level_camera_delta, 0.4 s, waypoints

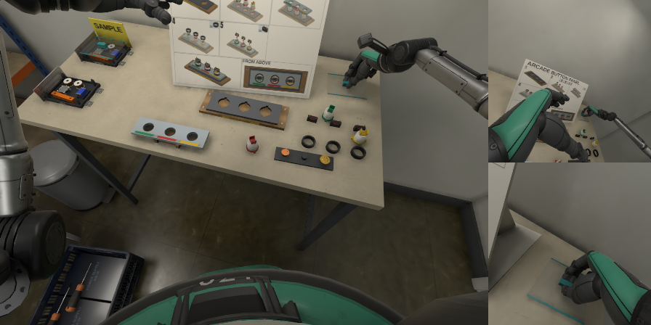R 333 503 590, -24 97 6, 18 -2 98, 8, tips 15 35 125, 24 58 126, 6 58 125, -10 41 65, -21 39 59. L -108 186 400, 93 36 -7, -5 -7 -100, 96, tips 15 12 123, 21 -106 124, 4 -106 125, -13 -107 122, -28 -104 102. Base. Camera 523, 1 86 51, 100 -1 0

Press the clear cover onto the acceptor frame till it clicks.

R500493500500500500492t501516495i499493498m499496498r500500496l501500497 L500500500 B500500500
